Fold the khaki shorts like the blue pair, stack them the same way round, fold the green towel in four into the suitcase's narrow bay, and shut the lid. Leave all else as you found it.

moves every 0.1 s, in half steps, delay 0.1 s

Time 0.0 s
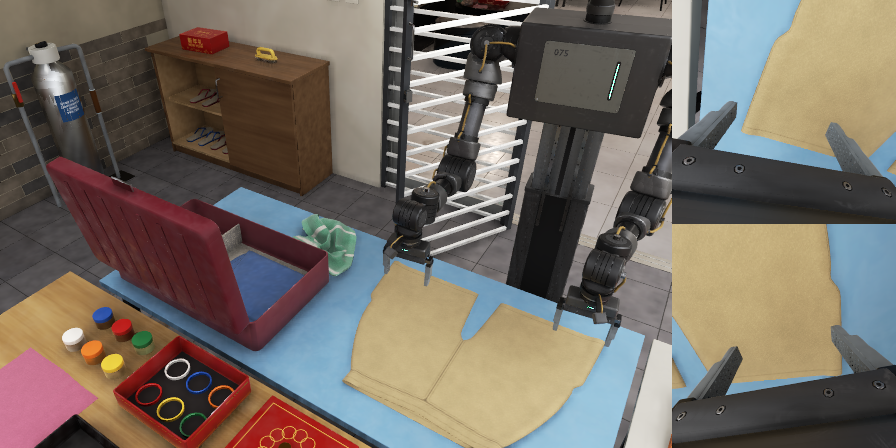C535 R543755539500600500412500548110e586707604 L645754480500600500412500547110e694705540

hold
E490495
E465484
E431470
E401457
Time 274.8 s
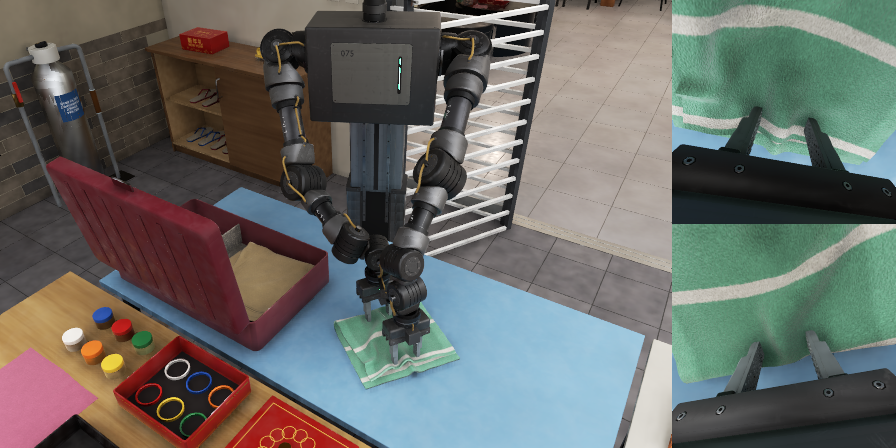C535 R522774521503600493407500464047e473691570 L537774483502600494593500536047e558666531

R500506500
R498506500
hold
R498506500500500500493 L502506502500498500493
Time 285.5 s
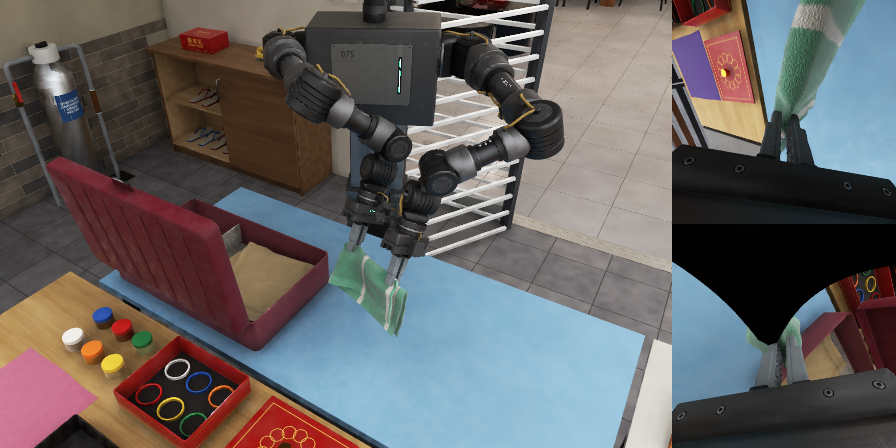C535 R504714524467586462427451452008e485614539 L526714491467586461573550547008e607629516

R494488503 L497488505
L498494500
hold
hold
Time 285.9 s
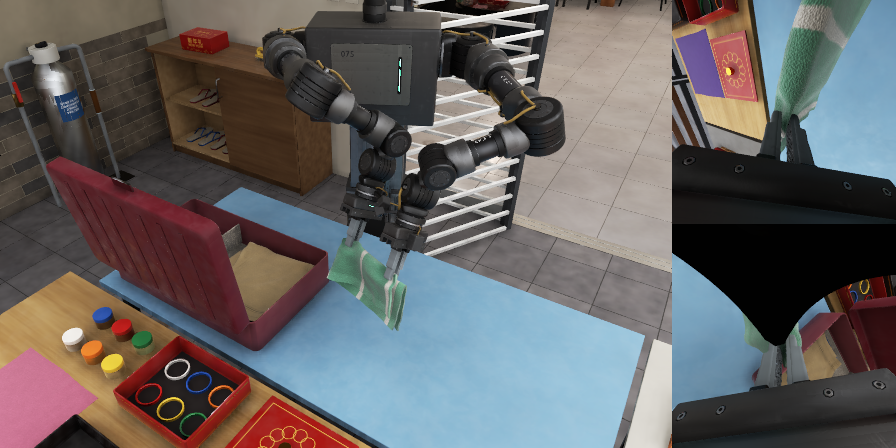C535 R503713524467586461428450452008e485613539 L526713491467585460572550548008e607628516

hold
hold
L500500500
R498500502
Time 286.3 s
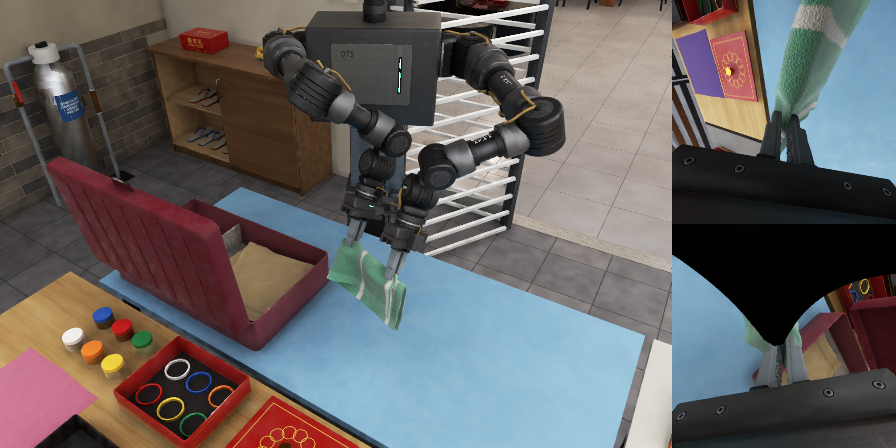C535 R503713524467586461428450452008e485613539 L526713491467585460572550548008e607628516

hold
hold
hold
hold
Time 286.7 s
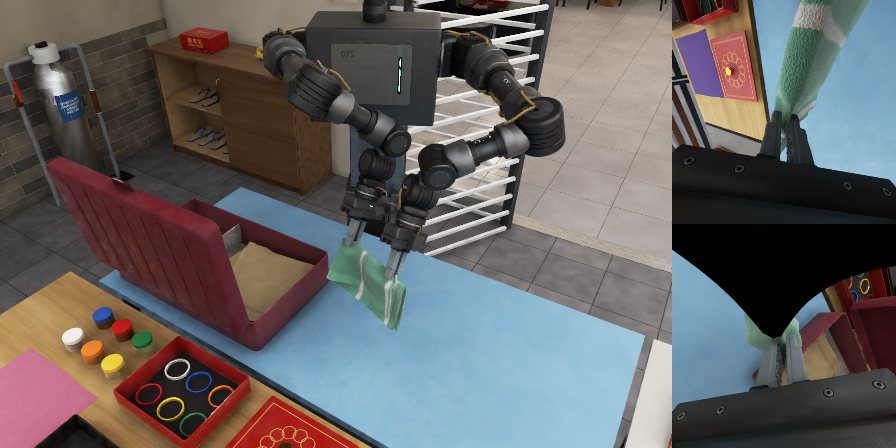C535 R503713525467586461428450452008e485613539 L526713491467585460572550548008e607628516

B500500498
B500500493
B500500485
B500500475
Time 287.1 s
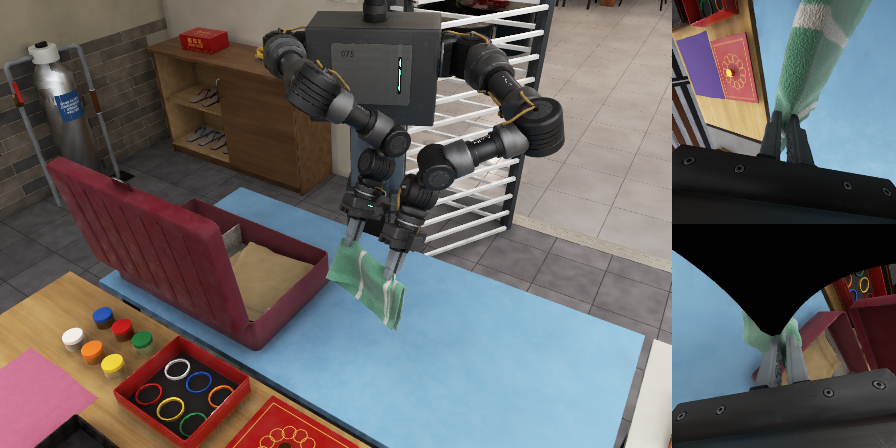C535 R501713525466586462427450453008e483613540 L523713492466585461572551547008e604628514

B500500466
L496500499 B500500459
R496500501 B500500451
R497500503 L496498501 B500500445
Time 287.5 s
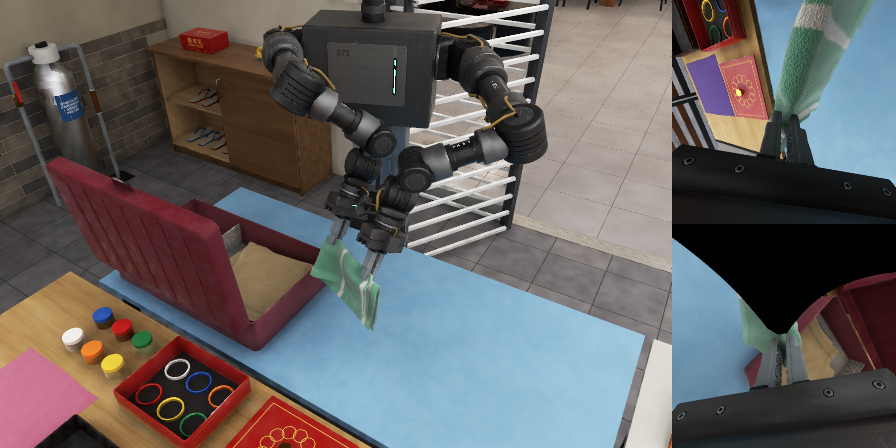C535 R488713529462586466422450462008e472613546 L506713493462585465577550539008e589628506

B500500438
B500500433
L498500501 B500500427
B500500423
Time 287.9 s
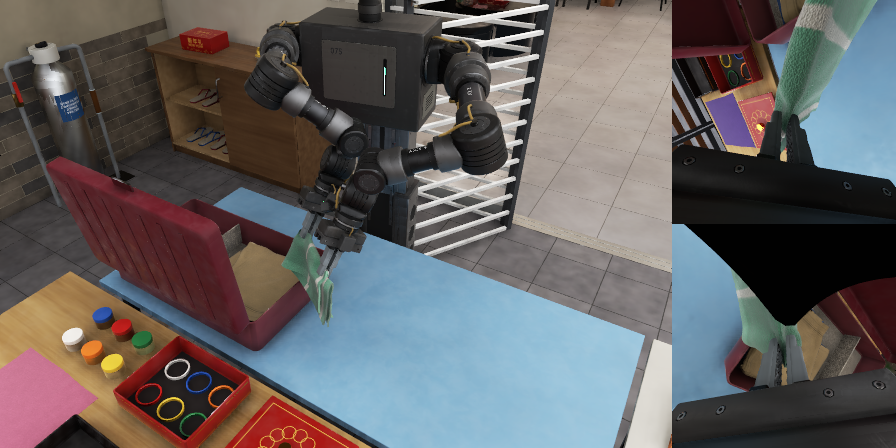C535 R468713538456586474416450477007e455613558 L478713500455585473583551523008e562628497

B500500420
B500500417
R500498503 B500500416
B500500415
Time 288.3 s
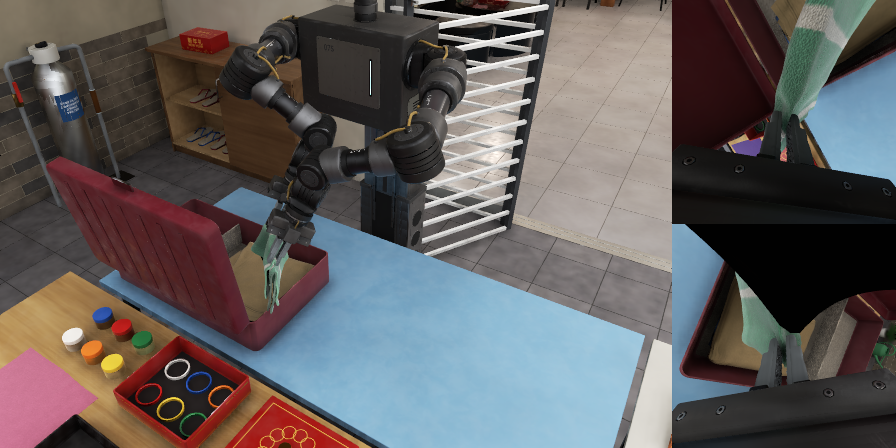C535 R446713556451586485413450498007e438613578 L446713515450585485586551502008e528629492

B500500416
B500500417
B500500419
B500500422
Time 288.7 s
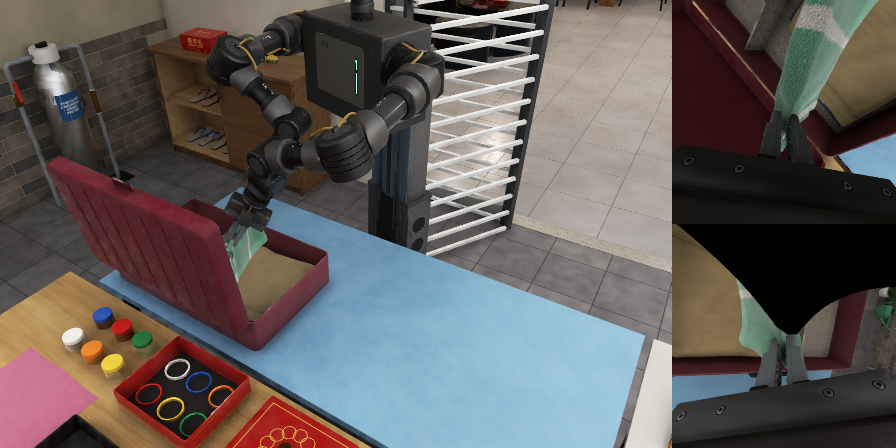C535 R428713578449586498416450519007e426613601 L419713539448585497584551481008e492629496

B500500427
B500500432
B500500438
B500500443
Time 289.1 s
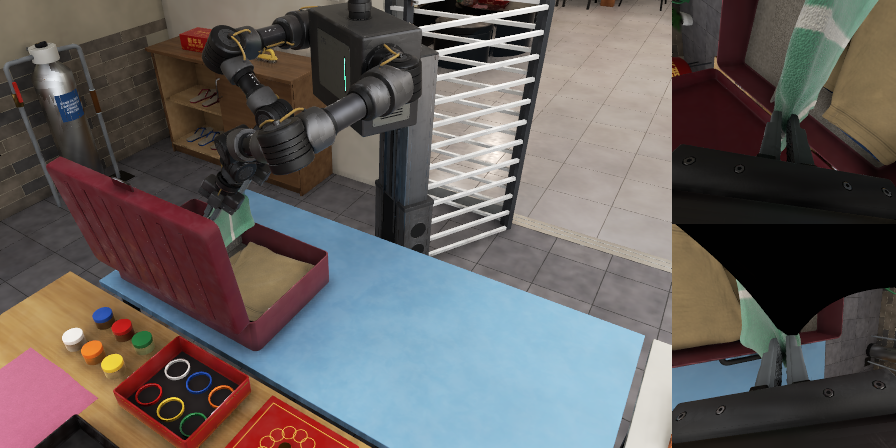C535 R418713599449586508421450536007e421613622 L401713563449585508579551465008e464629506

B500500450
B500500459
R501500498 L502498499 B500500467
L503498497 B500500474
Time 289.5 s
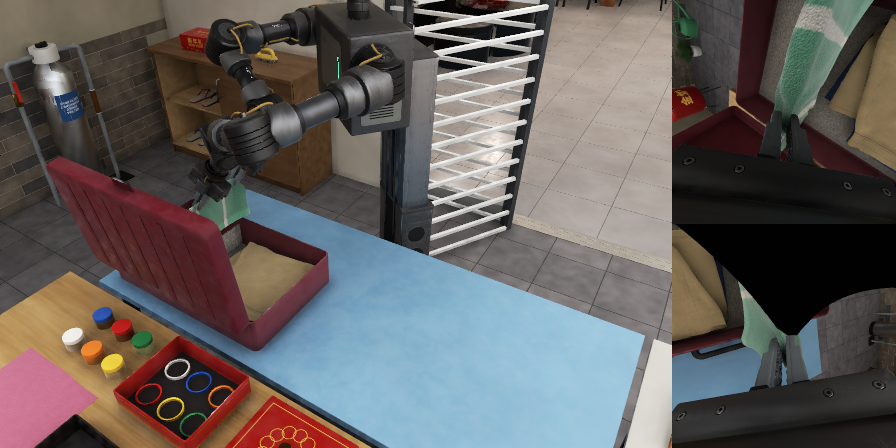C535 R414713613451586514427450546007e420613636 L393713580450585514573551455008e448628515

B500500482
R502498499 L501500496 B500500492
hold
hold
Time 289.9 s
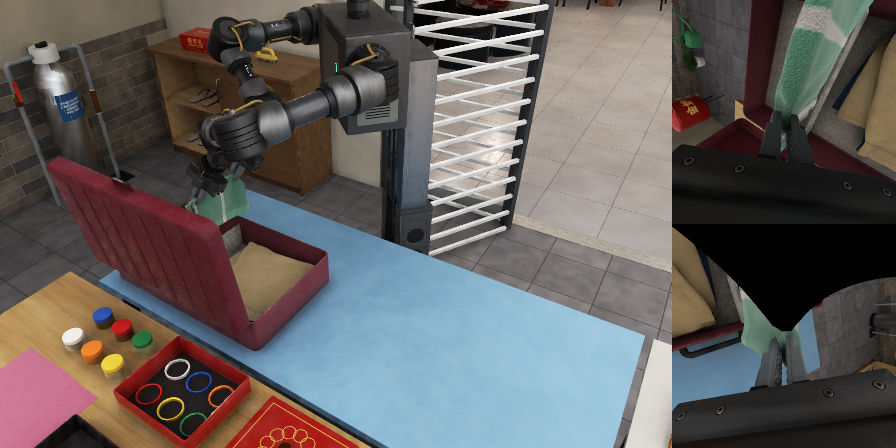C535 R414713617451586516428450548007e420613639 L391713583450585516572551452008e444629518

hold
hold
R500500502500500500500
hold
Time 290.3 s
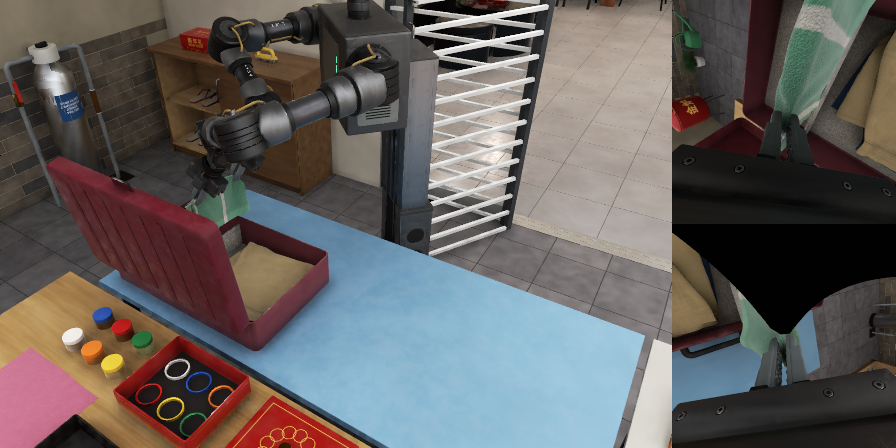C535 R414713616451586516428450548007e420613639 L392713583450585516572551453008e445629517

hold
R502500500
hold
hold
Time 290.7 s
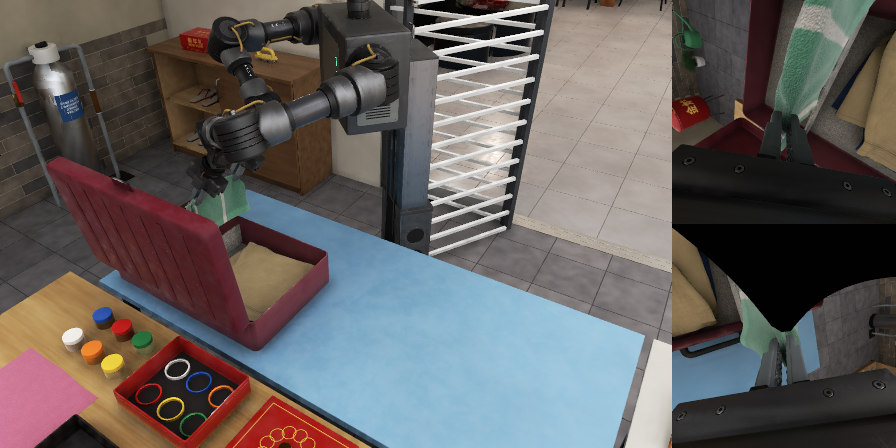C535 R414713616451586516428450548007e420613639 L392713583450585516572551453008e445629517

R500500500500500500500 L500500500500500500500
hold
hold
hold
